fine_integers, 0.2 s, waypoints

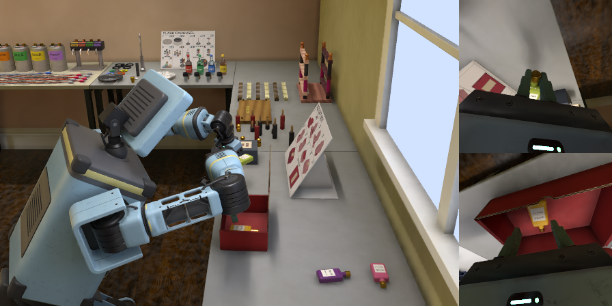R 522 -32 85, 21 -21 -95, 50 86 -8, 60. L 639 275 124, 28 11 -95, -38 92 0, 18. Base. Camera -31 -1423 1010, 33 85 -42, 93 -37 -2
52218,-3152,8490,7206,27757,-2256,6010,63894,27473,12393,-5542,27862,817,1769,0,0,0

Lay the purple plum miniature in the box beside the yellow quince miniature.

51399,-6533,11279,7350,27679,-2394,4409,61811,26532,14204,-3351,28243,487,18,81,28,4
